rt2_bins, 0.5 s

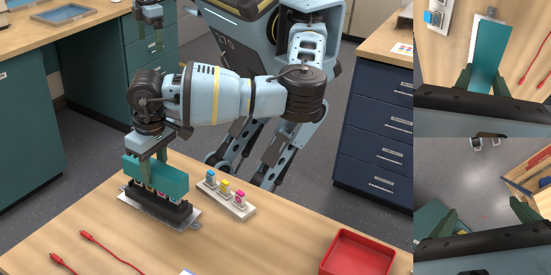R 343 -125 211, 0 0 -100, 0 100 0, 110. L 569 339 106, -1 0 -100, 93 37 -1, 40. Camera 875 1045 724, -44 -70 -57, -85 53 0

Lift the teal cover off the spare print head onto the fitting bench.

0 128 128 128 128 128 128 0 187 141 142 128 128 128 255
